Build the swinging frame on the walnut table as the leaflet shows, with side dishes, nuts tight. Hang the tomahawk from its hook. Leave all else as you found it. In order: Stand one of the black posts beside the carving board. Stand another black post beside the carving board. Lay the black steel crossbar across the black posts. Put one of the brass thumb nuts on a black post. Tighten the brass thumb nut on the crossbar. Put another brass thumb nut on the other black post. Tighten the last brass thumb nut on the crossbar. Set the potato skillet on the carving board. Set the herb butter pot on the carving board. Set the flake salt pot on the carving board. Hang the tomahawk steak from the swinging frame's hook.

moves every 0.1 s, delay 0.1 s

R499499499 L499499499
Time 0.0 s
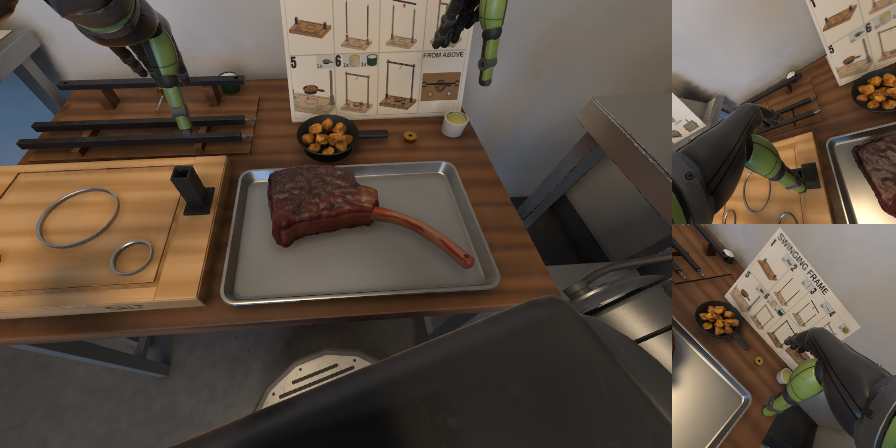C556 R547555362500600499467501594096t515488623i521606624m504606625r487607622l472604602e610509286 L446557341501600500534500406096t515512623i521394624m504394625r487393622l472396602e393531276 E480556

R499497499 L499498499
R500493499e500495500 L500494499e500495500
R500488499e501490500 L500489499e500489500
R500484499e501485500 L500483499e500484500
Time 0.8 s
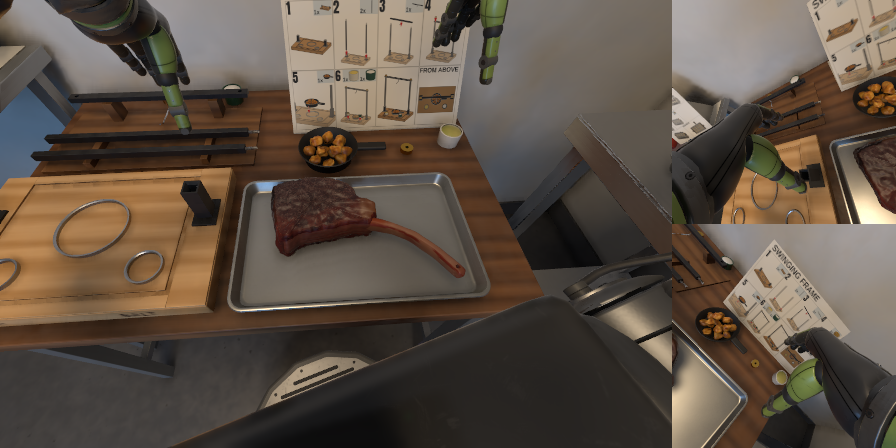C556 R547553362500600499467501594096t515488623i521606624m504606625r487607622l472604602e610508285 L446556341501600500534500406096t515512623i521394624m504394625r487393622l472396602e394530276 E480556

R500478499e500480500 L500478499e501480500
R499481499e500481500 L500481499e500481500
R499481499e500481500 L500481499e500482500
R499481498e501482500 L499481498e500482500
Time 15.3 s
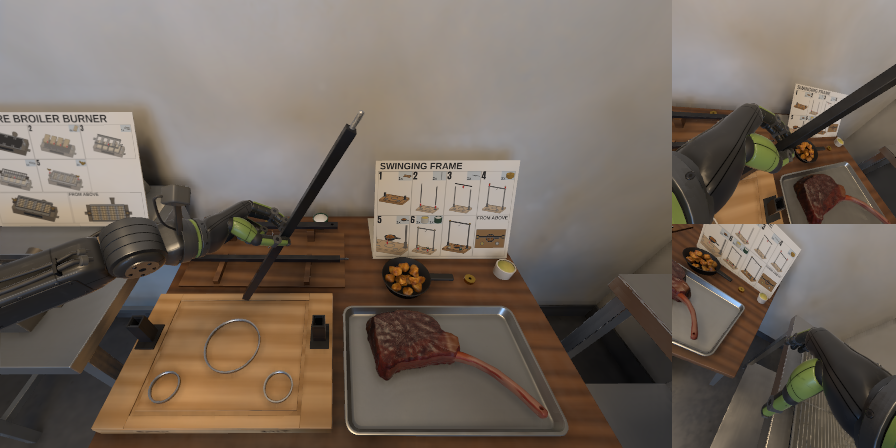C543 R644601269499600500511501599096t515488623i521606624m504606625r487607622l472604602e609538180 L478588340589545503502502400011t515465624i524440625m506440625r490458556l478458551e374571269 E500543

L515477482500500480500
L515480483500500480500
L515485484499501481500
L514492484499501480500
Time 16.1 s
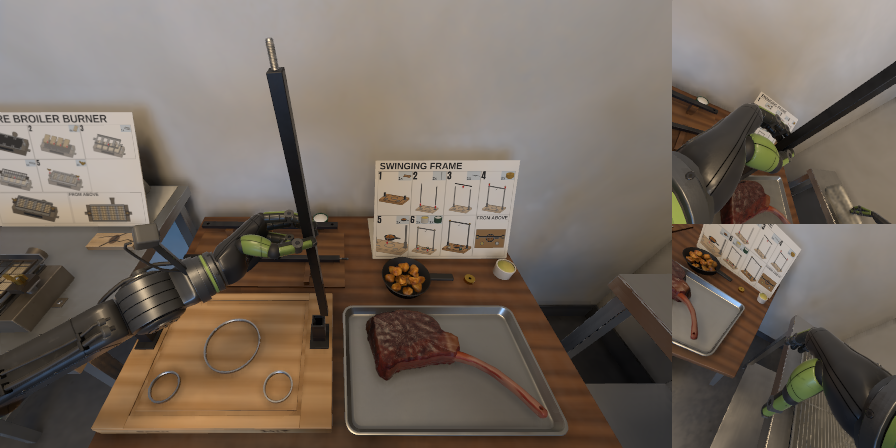C543 R644601269499600500511500599096t515488623i521606624m504606625r487607622l472604602e609538180 L489579328600500501501500400011t515465624i524440625m506439625r490458556l478458551e380594261 E500543

hold
hold
hold
L500502500
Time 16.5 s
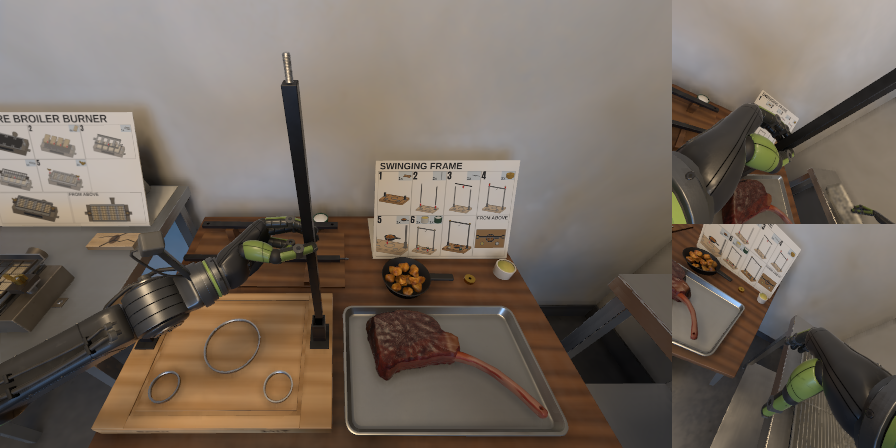C543 R644601269499600500511500599096t515488623i521606624m504606625r487607622l472604602e609538180 L489580328600500501501500400011t515465624i524440625m506440625r490458556l478458551e380594261 E500543

L500505501499499501500
L500506502498499501500
L500504502498500501500
L500503501499500501500
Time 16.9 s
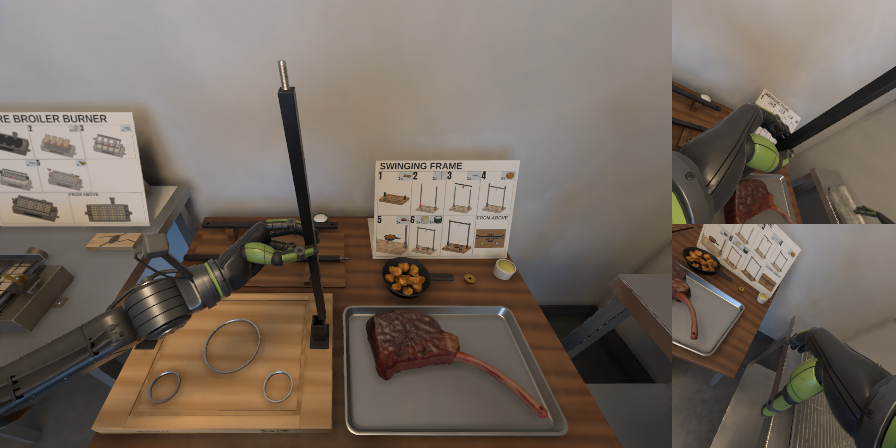C543 R644601269499600500511500599096t515488623i521606624m504606625r487607622l472604602e609538180 L489583329600502502502498400011t515465624i524440625m506440625r490458556l478458551e381595261 E500543

Lt503480493m499511495r500499500
L499499500
hold
hold
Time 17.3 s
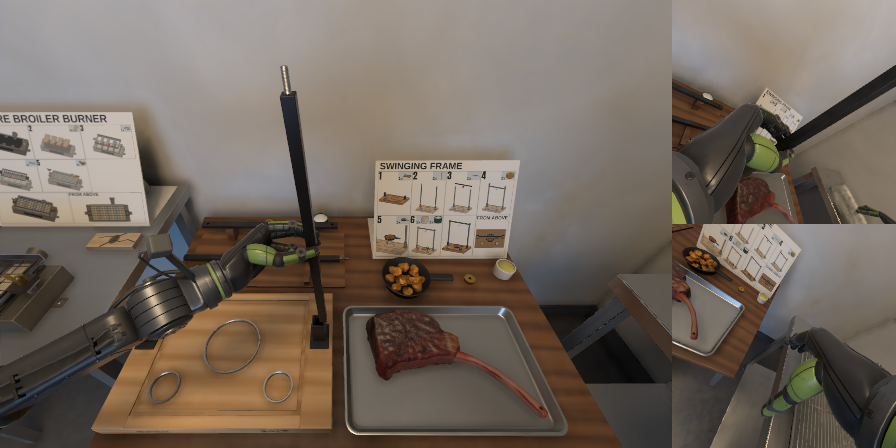C543 R644601269499600500511500599096t515488623i521606624m504606625r487607622l472604602e609538180 L489583329600502502502498400011t515466624i524440625m506440625r490457556l478458551e381595261 E500543

L498499501500500501500
L498500501500500503500
L498502501
L499504500500500501500
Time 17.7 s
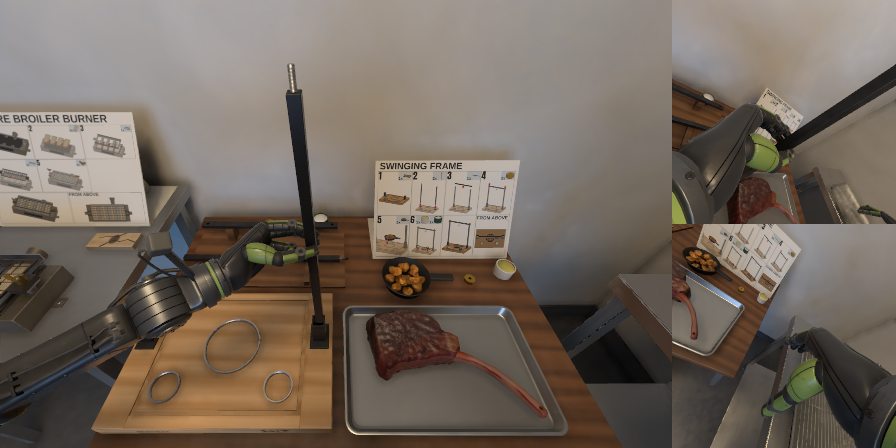C543 R644601269499600500511500599096t515488623i521606624m504606625r487607622l472604602e609538180 L489584329600505502502498400011t515466624i524440625m506440625r490457556l478458551e380594261 E500543

L499505500
L499505500
L499506500
L499507501
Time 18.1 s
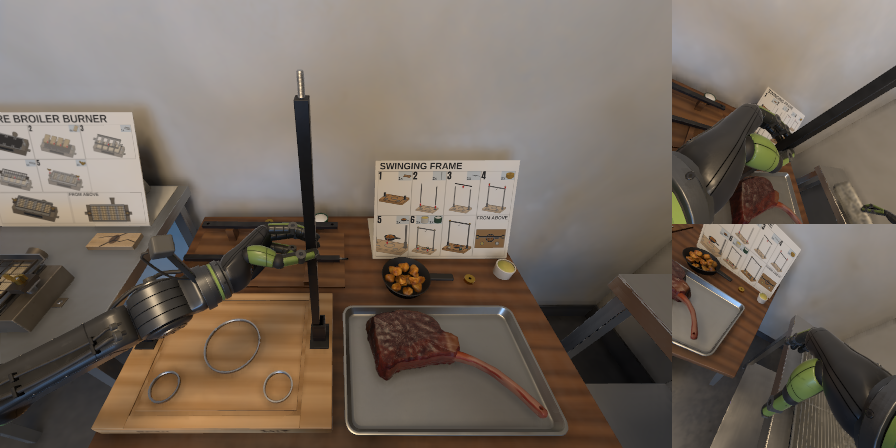C543 R644601269499600500511500599096t515488623i521606624m504606625r487607622l472604602e609538181 L489585329600505501501499400011t516466624i524440625m506440625r490457556l478458551e380595261 E500543

L498499501
hold
hold
hold
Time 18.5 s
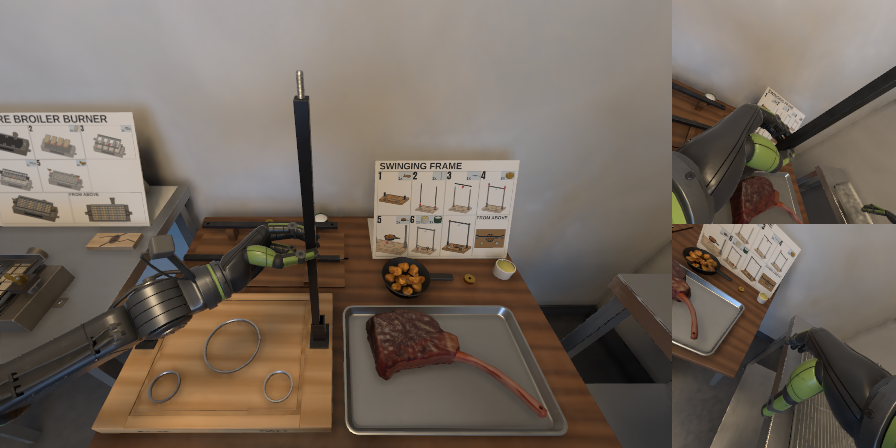C543 R644601269499600500511500599096t515488623i521606624m504606625r487607622l472604602e609538180 L489585329600505502502498400011t516466624i524440625m506440625r490457556l478458551e380594261 E500543

hold
hold
L499498501
L499497501
L500497501500500499500
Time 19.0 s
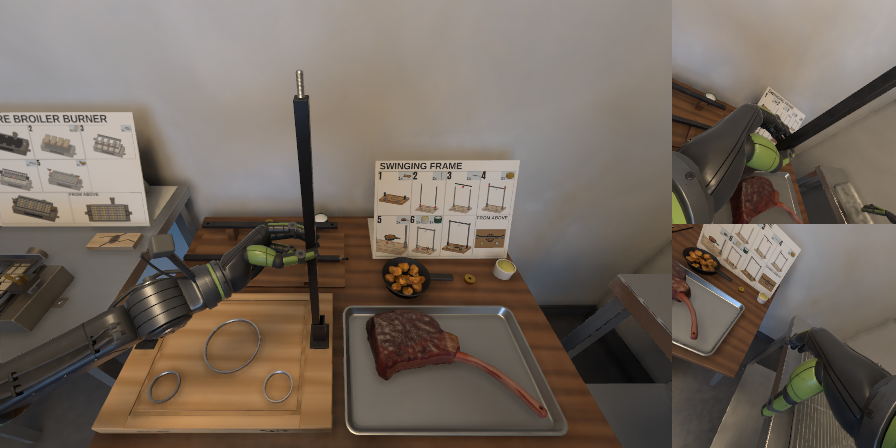C543 R644601269499600500511500599096t515488623i521606624m504606625r487607622l472604602e609538180 L489585329600506502502498400011t516466624i524440625m506440625r490457556l478458551e380594261 E500543

L500499500
L499503500501500499500
L499504500
L499505500
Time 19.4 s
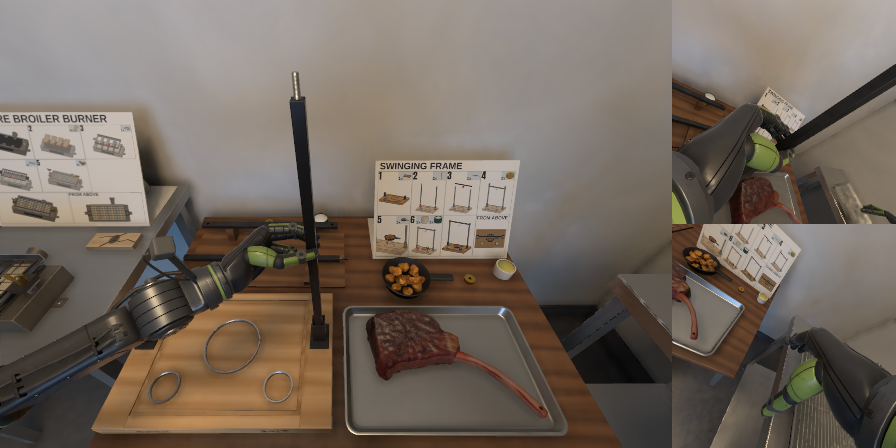C543 R644601269499600500511500599096t515488623i521606624m504606625r487607622l472604602e609538180 L489586329600505502502499400011t516466624i524440625m506440625r490457556l478458551e381595260 E500543

L499504500
L499505500
L499505500
L499505500
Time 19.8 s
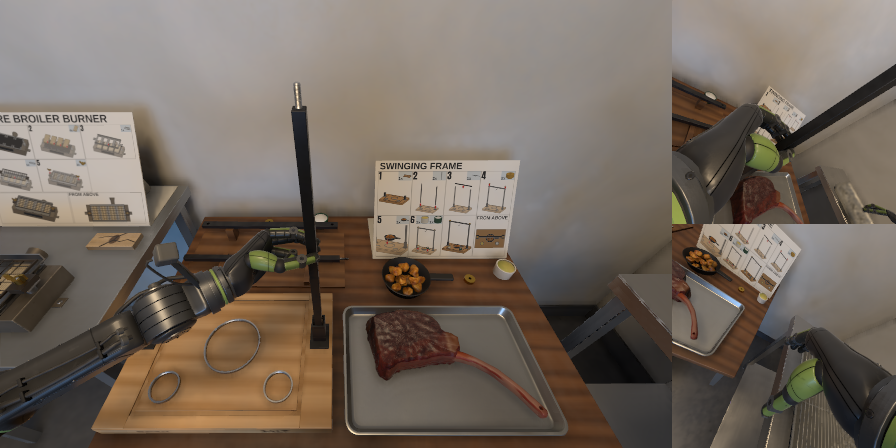C543 R644601269499600500511500599096t515488623i521606624m504606625r487607622l472604602e609538180 L489589329600504502502499400011t516466624i524440625m506440625r490457556l478458551e381597260 E500543

L499504500
L499505500
L499505500
L499505500
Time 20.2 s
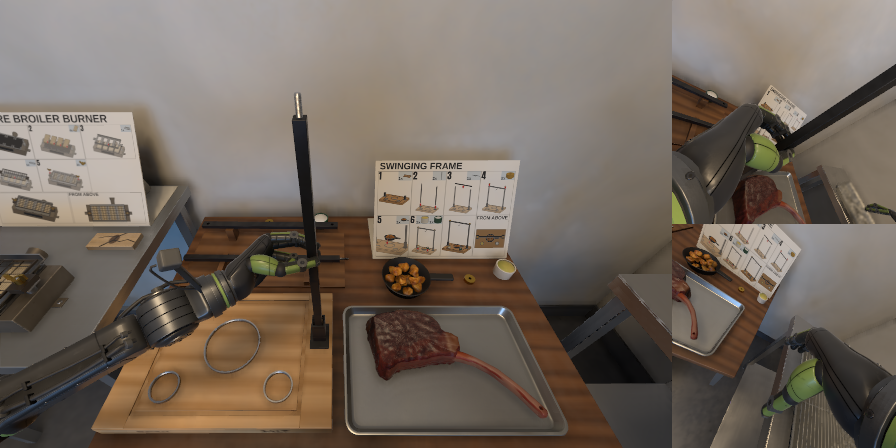C543 R644601269499600500511500599096t515488623i521606624m504606625r487607622l472604602e609538180 L489591329600504502502499400011t516466624i524440625m506440625r490457556l478458551e382598259 E500543

L499505500
L499505500
L499504500
L499504500
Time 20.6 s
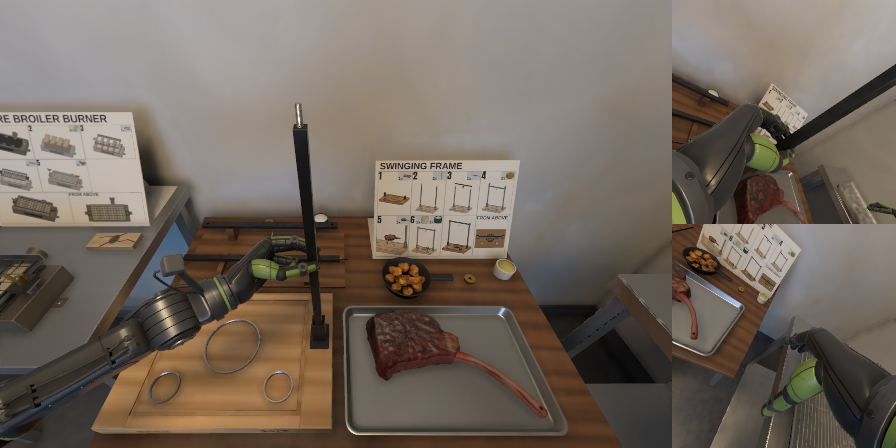C543 R644601269499600500511500599096t515488623i521606624m504606625r487607622l472604602e609538180 L489594329600505502502499400011t516466624i524440625m506440625r490457556l478458551e382599258 E500543

L500505500
L500505500
L499505500t501480492i499509497m500511494
L498505501
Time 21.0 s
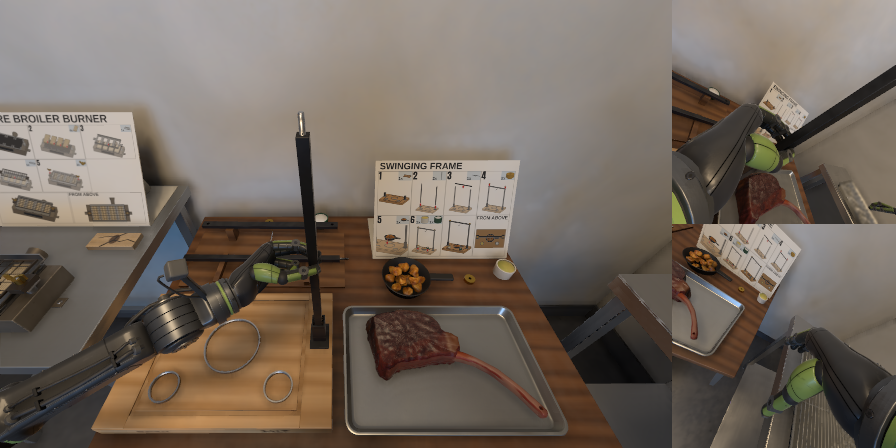C543 R644601269499600500511500599096t515488623i521606624m504606625r487607622l472604602e609538180 L489596329600504502502499400011t516466624i524440625m506440625r490457556l478458551e382600257 E500543

L499505501
L499505500
L499503500
L499501500
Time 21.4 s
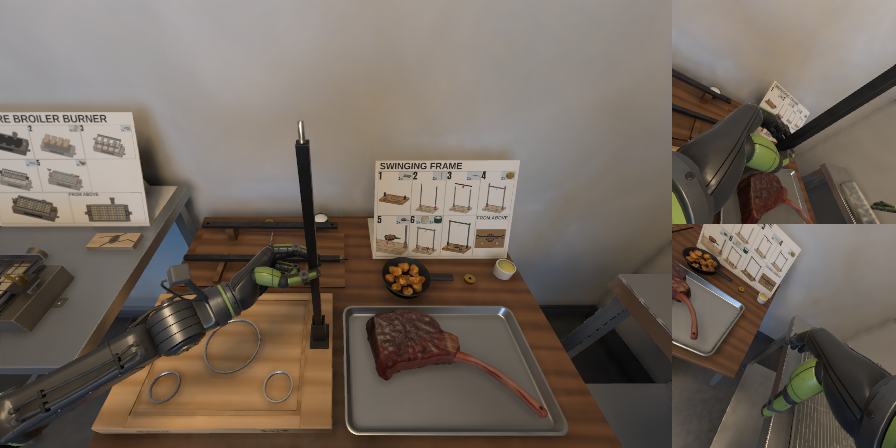C543 R644601269499600500511500599096t515488623i521606624m504606625r487607622l472604602e609538180 L489598329600504502502499400011t516466624i524440625m507440624r490457556l478458551e383600257 E500543

hold
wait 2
Lt501490497i499504499m499506498
Lt500501500i500501500m500501500
L498499500t500502500i500498500m500498500
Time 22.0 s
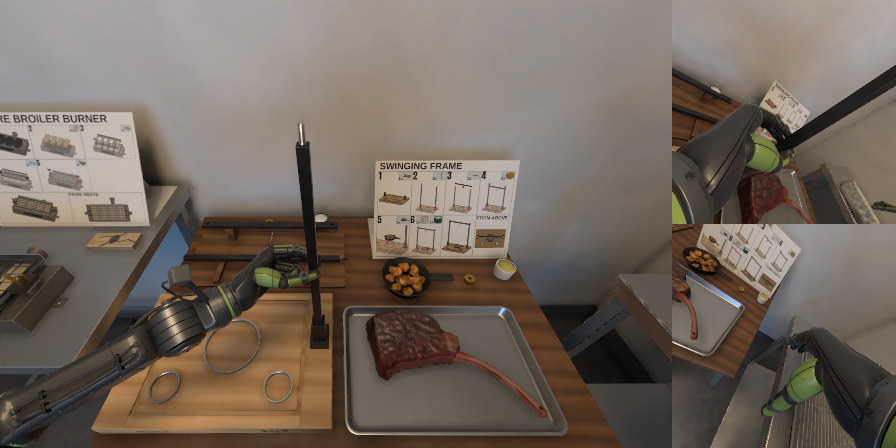C543 R644601269499600500511500599096t515488623i521606624m504606625r487607622l472604602e609538180 L489599329600504502502499400012t515467624i524440625m506440625r490457556l478458551e383601257 E500543

Lt500504500i500496500m501496500
Lt501510500i500488500m500489500r500501502l500501501
Lt500512500i500488500m500489500r500502504l501502505
L499501501t500508500i500492500r500501503l500501503
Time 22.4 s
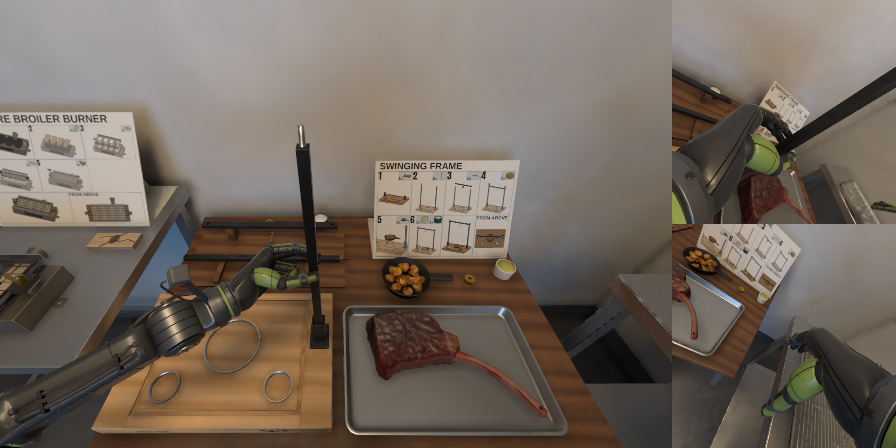C543 R644601269499600500511500599096t515488623i521606624m504606625r487607622l472604602e609538181 L489598329600504502502499400032t515476624i524430625m507430625r490458558l478459553e383600257 E500543

Lr500501506l501502505
Ll501501504
Lr500501505
Lr500500502l500500502
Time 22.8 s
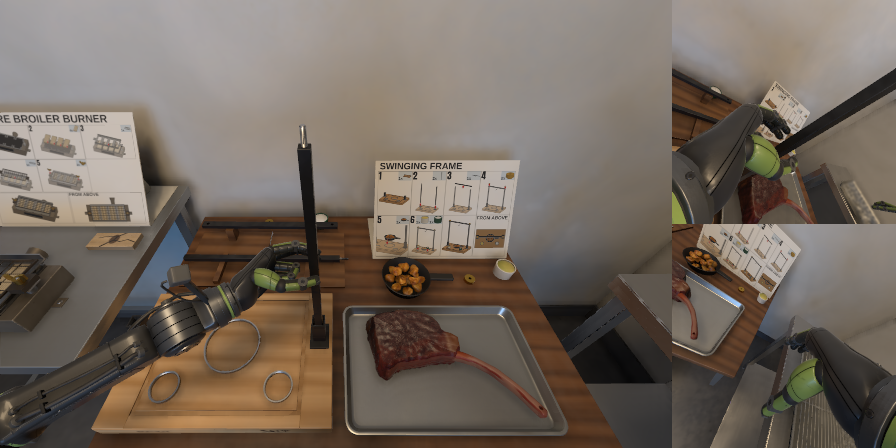C543 R644601269499600500511500599096t515488623i521606624m504606625r487607622l472604602e609538180 L489599329600504502502499400038t515480624i524427625m507427625r490460564l479461558e383600257 E500543

Lr500500502
Ll500500501
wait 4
L498500501
hold
hold
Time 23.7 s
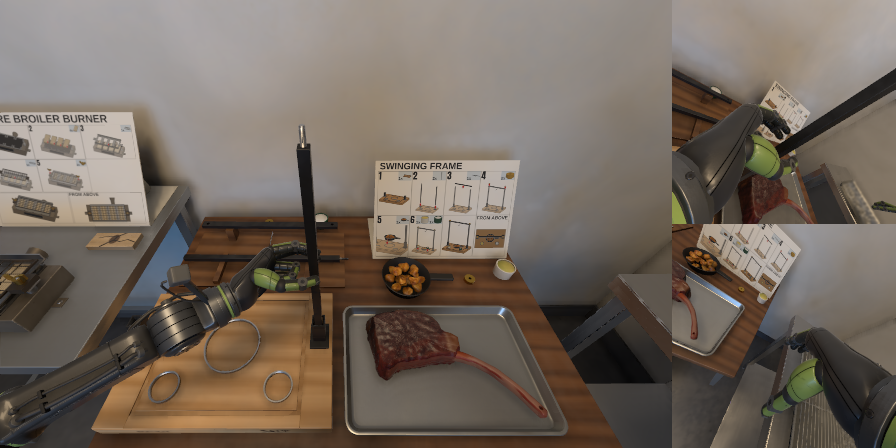C543 R644601269499600500511500599096t515488623i521606624m504606625r487607622l472604602e609538180 L489599329600504502502499400038t515480624i524427625m507427625r490460566l478461559e383600257 E500543

hold
L478502502500500503500
L459506504500500507500
L461511508500499512500
L476516511500499516500
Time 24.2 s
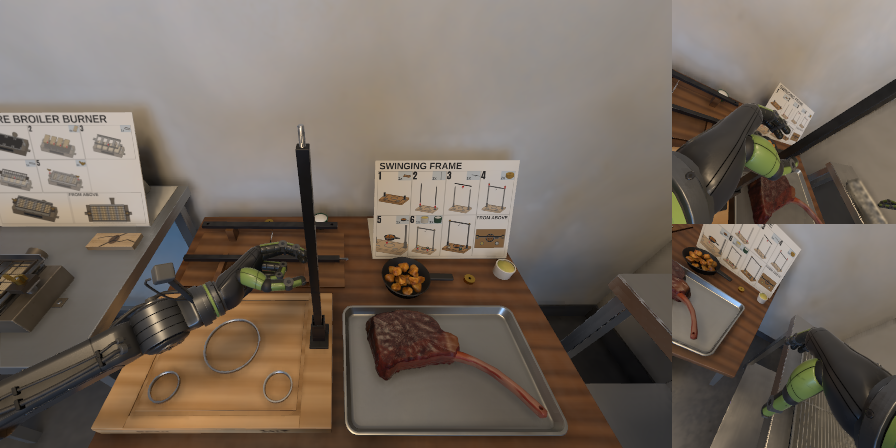C543 R644601269499600500510500599096t515488623i521606624m504606625r487607622l472604602e609538180 L478601330599512502502499400038t515480624i524427625m507427625r490460566l478461559e374587256 E500543

L486518513500500519500
L489518515500500520500
L490519517500499520500
L491519518500499519500
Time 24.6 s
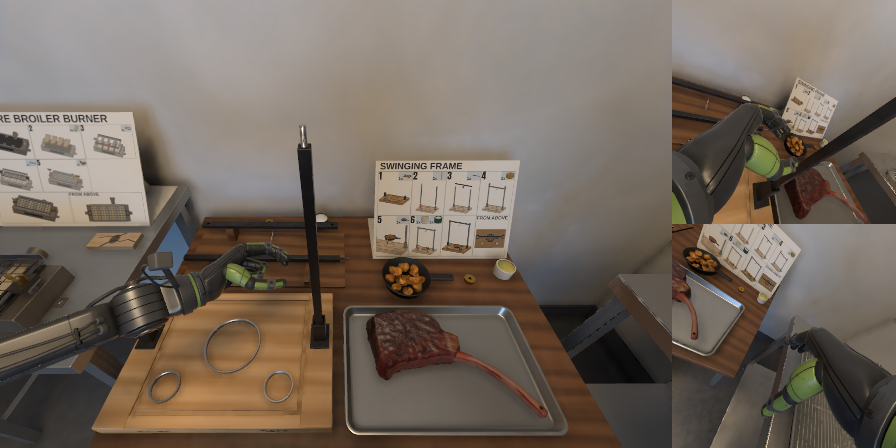C543 R644601269499600500511500599096t515488623i521606624m504606625r487607622l472604602e609538180 L472609336592538503503500400038t515480624i524427625m507427625r490460566l478461559e373575263 E500543

L491519520500500519500
L490519523500500520500e508480527
L490520526499501520500e510479529
L490520528499501520500e514483530
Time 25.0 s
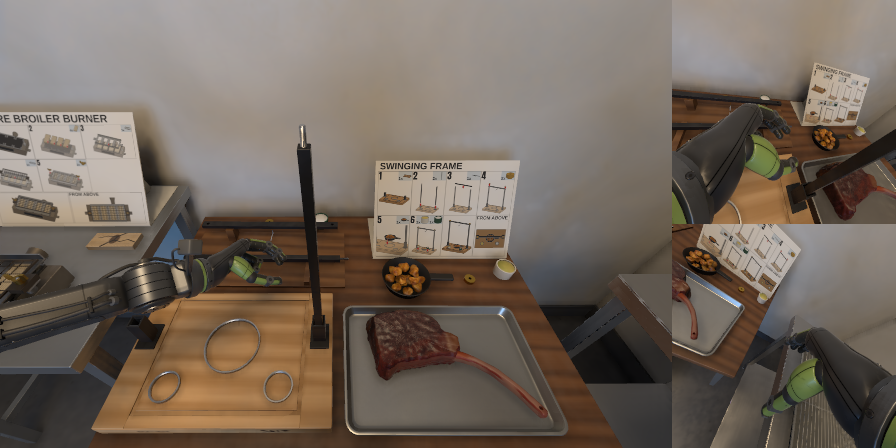C543 R644601269499600500511500599096t515488623i521606624m504606625r487607622l472604602e609538180 L468619345578562503504501400038t515480624i524427625m507427625r490460566l478461559e376567274 E500543

L489521531500501519500e516484530
L487521533500501519500e519487530
L484522535500501520500e522489530
L484522536500501520500e524489529
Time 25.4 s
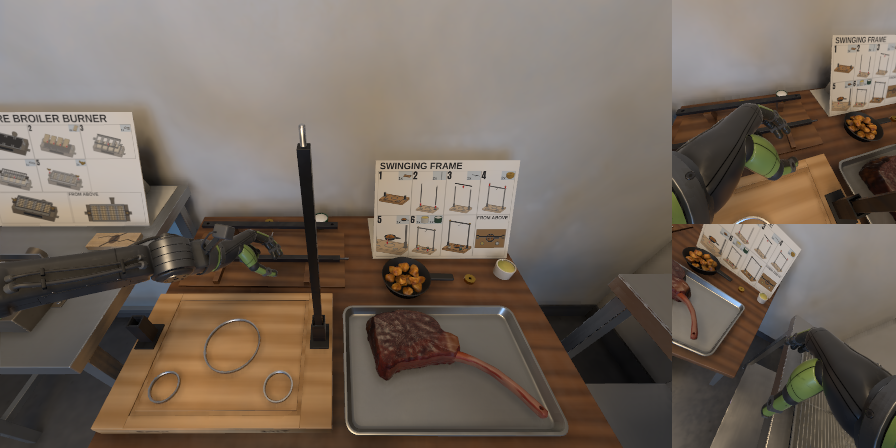C543 R644601269499600500511501599096t515488623i521606624m504606625r487607622l472604602e609538180 L462629359558582501501501400038t515480624i524427625m507427625r490460566l478461559e384561287 E500543

L482523537500501519500
L482524537500501519500
L481524536500500520500
L482525535500500520500
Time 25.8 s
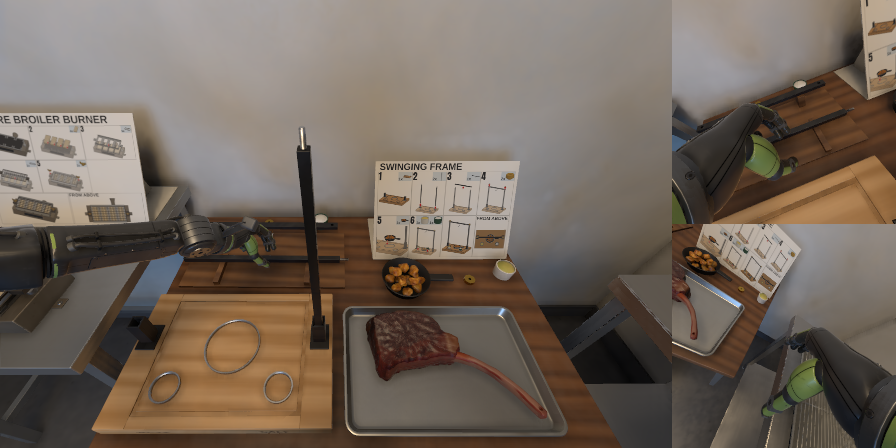C543 R644602269499600500511501599096t515488623i521606624m504606625r487607622l472604602e609538180 L453642376529596500499500400038t515480624i524427625m507427625r490460566l478461559e397560299 E500543

L483526533500500519500
L485526530500500518500e539513521
L488520523501500515500e533512516
L492514515501500510500e522514509
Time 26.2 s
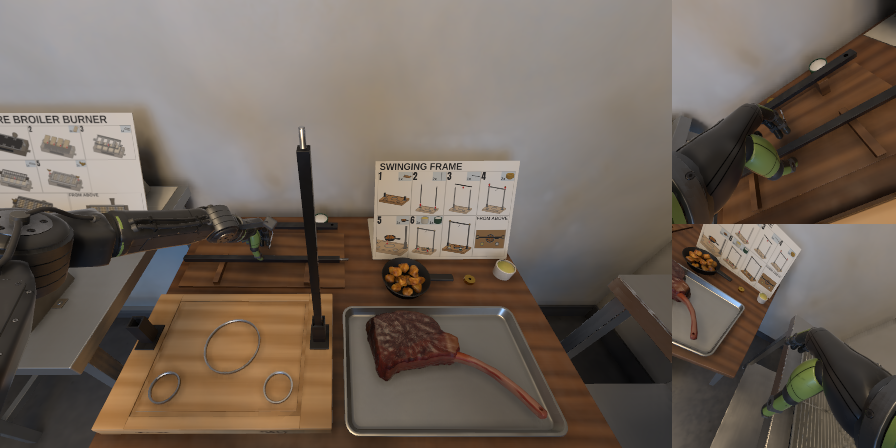C543 R644601269499600499510501599096t515488623i521606624m504606625r487607622l472604602e609538180 L446651388506600499499499400038t515480624i524427625m507427625r490460566l478461559e412564307 E500543

L495507507501500505500
hold
hold
hold
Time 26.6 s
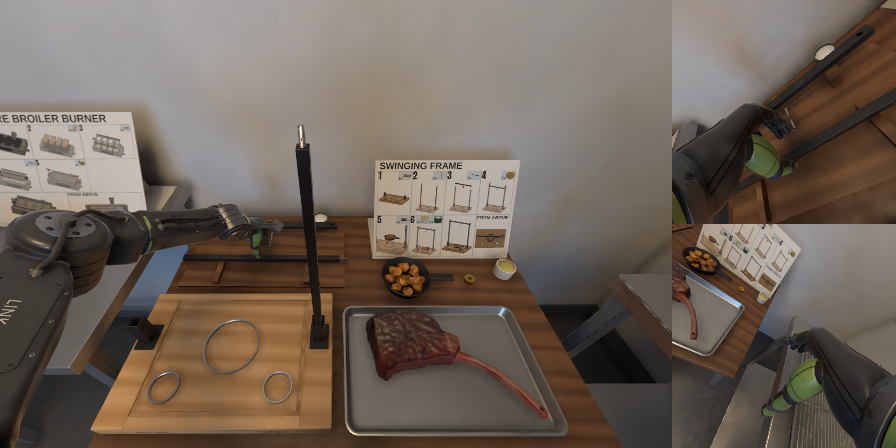C543 R644601269499600499511501599096t515488623i521606624m504606625r487607622l472604602e609538180 L444654391499600500499500400038t515480624i524427625m507427625r490460566l478461559e415566308 E500543

hold
hold
L500500499
L499500498
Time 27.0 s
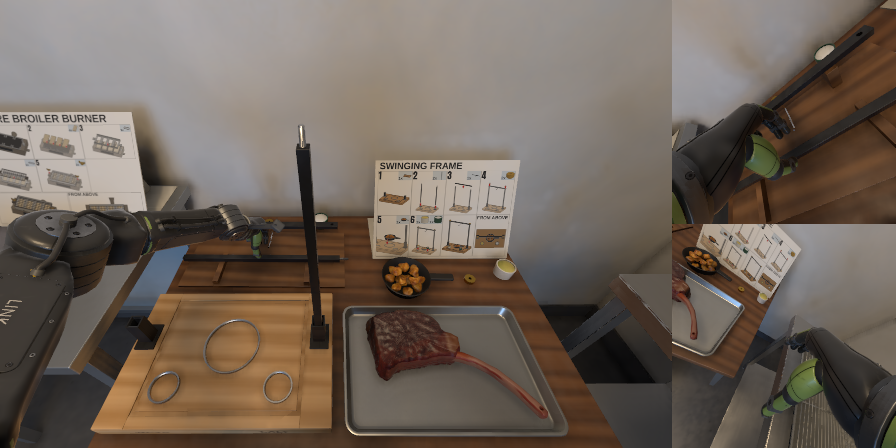C543 R644601269499600499511501599096t515488623i521606624m504606625r487607622l472604602e609538180 L444654391499600500499500400038t515480624i524427625m507427625r490460566l478461559e415566308 E500543

hold
hold
hold
L499507498
